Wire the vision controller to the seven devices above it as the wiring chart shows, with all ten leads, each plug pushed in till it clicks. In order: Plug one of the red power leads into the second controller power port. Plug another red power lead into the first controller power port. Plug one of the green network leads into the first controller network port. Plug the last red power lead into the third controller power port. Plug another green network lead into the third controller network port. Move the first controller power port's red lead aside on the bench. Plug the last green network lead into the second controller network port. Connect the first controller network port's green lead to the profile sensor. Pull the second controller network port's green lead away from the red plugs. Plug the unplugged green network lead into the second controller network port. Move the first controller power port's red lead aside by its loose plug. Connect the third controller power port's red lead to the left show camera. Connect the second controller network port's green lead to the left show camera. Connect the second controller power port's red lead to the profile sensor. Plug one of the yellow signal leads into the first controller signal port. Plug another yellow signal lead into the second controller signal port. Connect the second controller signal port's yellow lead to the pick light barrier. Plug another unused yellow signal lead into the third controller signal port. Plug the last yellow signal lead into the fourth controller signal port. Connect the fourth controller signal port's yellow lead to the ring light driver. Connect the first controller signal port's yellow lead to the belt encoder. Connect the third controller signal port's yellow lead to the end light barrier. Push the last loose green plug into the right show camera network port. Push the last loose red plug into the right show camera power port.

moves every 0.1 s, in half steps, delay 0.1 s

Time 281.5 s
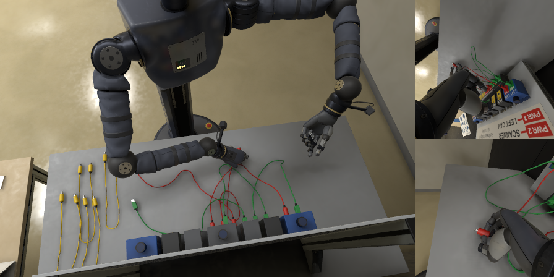C566 R536773356519591538590500456003t517533607i518558608m506544568r490540560l479539554e432707321 L590703329464522410514405471016t515475625i515431625m506457574r490460566l479461560e614655443

R500470500m500500497r500501498l500501498
R498490501
hold
Rm500501498r499501499l500501499
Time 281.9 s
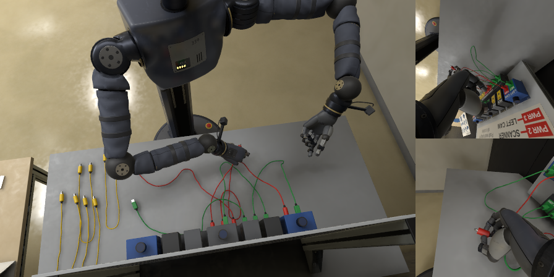C566 R536767356519591538590500456003t517533606i518558608m506544565r491541558l479540552e432705319 L590703329464522410514405471016t515475625i515431625m506457574r490460566l479461560e614655443

hold
hold
Rr500501499l500501499
R490496500 L498492494495496506500
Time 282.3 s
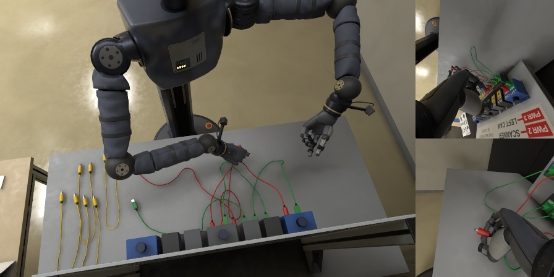C566 R536767356519591538590500456003t517533606i518558608m506545563r490542557l478541551e432705319 L590703329464522410514405471016t515475625i515431625m506457574r490460566l479461560e614655443

R474494502500502497500 L499478486487490517500
R451492504501510492500 L500468480482486526500
R430490506504518485500 L500464480480484527500
R422490508503524480500i501493496r500501499e385528552 L501462482479482525500
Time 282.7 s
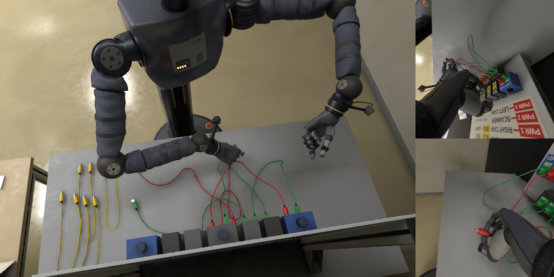C566 R529765357525589538587497451003t517533606i518559608m506545563r490542556l478542550e424706321 L590698325469508405530406482016t515475625i515431625m506457574r490460566l479461560e613657444

R422490508503528478500t500506497i501492496e384526568 L505464484479482525500
R426488507506530478500t501507496i502491495e386520578 L513466483479482525500
R426488504509532481500t501509495i502490494e394510582 L517466483480480527500
R430488502511534485500t501510495i502489494e406500581 L517468483482478526500
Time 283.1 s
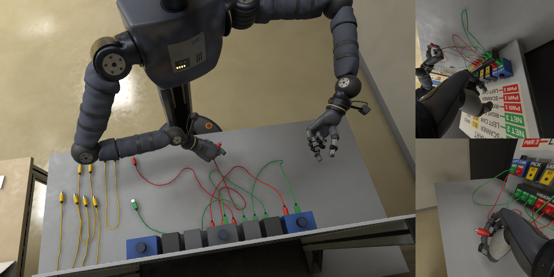C566 R513762358546582533573486433003t517533606i518558608m506545563r490543556l478542550e399712335 L593689321483489402549413502016t515475625i515431625m506457574r490460566l479461560e613659447

R432490498515532487500t501511494i502488493 L518468484482478523500
R437488492518532487500 L519468486482478523500
R443486487519530489500 L522470486483476525500
R453484480522528489500 L526472488483476525500
